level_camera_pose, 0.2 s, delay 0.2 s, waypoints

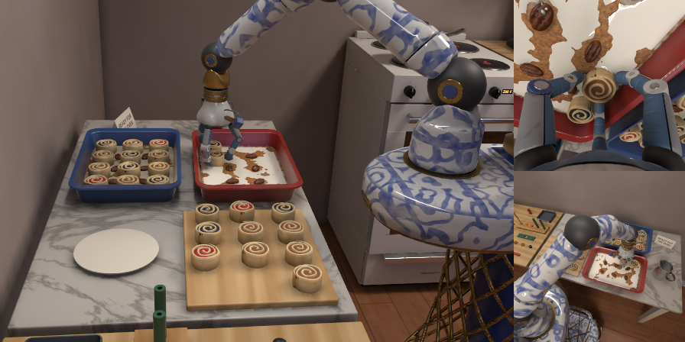R -77 596 1390, 0 100 0, -98 0 -18, 53, tips 0 -35 146, 30 17 146, -29 17 146. Base. Camera 631, 2 41 91, 100 -5 0
R481649597500600500402500482053t500500500i500500500m500500500 B500500500

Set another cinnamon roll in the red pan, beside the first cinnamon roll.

R481639595500600500402500481055i502500500m498500500
